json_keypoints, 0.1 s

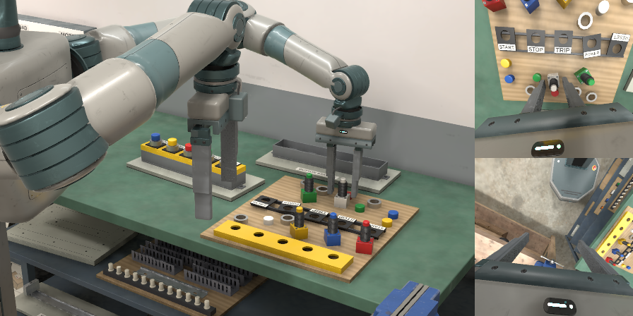R 495 -166 311, 0 0 -100, 0 100 0, 128. L 615 460 49, -1 0 -100, -99 11 0, 44. Base. Camera 807 -1221 820, -24 89 -38, 97 25 0
{"right": {"points": [495.5, -165.4, 431.2, 495.2, -239.6, 311.3, 495.3, -91.6, 311.1]}, "left": {"points": [616.1, 460.2, 169.3, 583.5, 463.2, 49.4, 647.5, 456.0, 49.1]}, "base": [0.0, 0.0, 0.000]}

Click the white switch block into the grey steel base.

{"right": {"points": [495.1, -165.8, 431.2, 495.0, -239.8, 311.3, 495.0, -91.8, 311.2]}, "left": {"points": [616.2, 459.8, 156.9, 583.9, 462.8, 36.9, 647.9, 455.6, 36.8]}, "base": [0.1, -0.1, 0.000]}
